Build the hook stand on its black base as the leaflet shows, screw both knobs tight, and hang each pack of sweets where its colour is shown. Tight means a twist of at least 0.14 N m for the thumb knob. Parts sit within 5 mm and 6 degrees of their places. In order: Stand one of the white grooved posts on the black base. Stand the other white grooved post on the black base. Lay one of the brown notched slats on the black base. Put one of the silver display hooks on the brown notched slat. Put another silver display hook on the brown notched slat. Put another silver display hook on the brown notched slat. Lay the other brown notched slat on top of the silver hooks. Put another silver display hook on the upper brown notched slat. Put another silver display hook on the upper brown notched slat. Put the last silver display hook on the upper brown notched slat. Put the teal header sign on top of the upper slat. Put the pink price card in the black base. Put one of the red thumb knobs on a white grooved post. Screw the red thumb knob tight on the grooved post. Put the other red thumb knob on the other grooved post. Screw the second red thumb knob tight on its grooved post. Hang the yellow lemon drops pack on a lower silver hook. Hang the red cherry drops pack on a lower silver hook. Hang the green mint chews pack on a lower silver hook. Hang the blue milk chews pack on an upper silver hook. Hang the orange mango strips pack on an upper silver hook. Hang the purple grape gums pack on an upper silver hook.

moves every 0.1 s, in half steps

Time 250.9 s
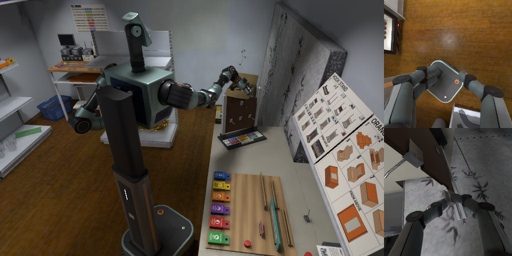C533 R597687643570570511505480598016t500492645i512514645m488538647e517658569 L377753583468593482510522597039t500529646i512472646m488472647e343674539

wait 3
R500498494
hold
hold
R499498496
hold
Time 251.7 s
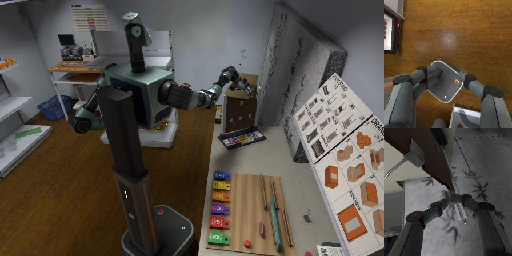C533 R598687642570570511505480598016t500492645i512514645m488538647e517659568 L377753583468593482510522597039t500529646i512472646m488472647e343674539

hold
R500500497500502500500
R502504496498504501500
R502506496498506501500
R500508494500506503500
